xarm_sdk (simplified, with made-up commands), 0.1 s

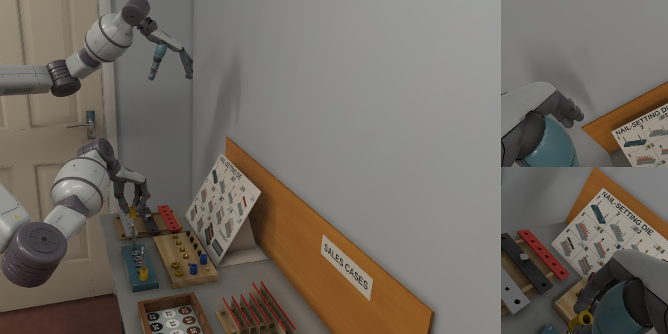R 587 -93 185, 3 1 -100, 97 25 3, 14, tips 22 41 153, 34 74 154, 9 75 155. L 800 131 587, 0 0 -100, -100 0 0, 119, tips 22 14 152, 30 -130 154, 6 -130 154. Base. Camera 236 -1608 888, 44 83 -34, 89 -45 5
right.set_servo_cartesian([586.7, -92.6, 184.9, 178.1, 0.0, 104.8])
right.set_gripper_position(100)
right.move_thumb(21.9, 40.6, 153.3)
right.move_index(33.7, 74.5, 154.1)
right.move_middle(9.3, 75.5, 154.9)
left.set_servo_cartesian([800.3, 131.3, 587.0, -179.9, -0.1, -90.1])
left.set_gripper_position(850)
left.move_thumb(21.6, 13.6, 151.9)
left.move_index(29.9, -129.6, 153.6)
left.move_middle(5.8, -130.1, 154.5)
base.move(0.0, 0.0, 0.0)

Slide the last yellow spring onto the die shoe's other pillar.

right.set_servo_cartesian([587.7, -92.6, 178.4, 178.6, 0.1, 104.7])
right.set_gripper_position(0)
right.move_thumb(22.1, 56.3, 148.2)
right.move_index(32.1, 68.5, 152.3)
right.move_middle(8.9, 66.5, 151.0)
left.set_servo_cartesian([800.3, 131.2, 587.1, -179.9, -0.1, -90.1])
base.move(-0.1, 0.0, 0.0)
